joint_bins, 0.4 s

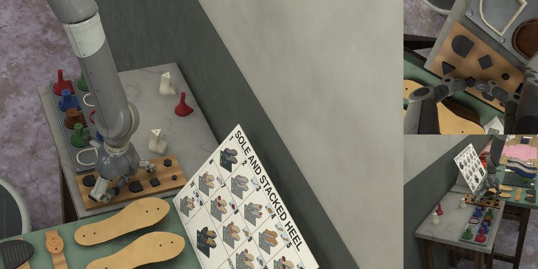R joints 25 70 -9 87 14 28 -97, 547 -301 23, 1 0 -100, 74 67 0, 14, tips 0 -20 158, 30 114 166, 0 17 159, -30 119 161. Torso joints 962. Base. Camera 401 -1342 1437, 22 64 -74, 97 -20 12

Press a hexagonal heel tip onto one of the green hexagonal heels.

122 108 126 151 133 125 139 0 128 130 127 128 123 131 128 125 127 128 122 132 128 128 128 128
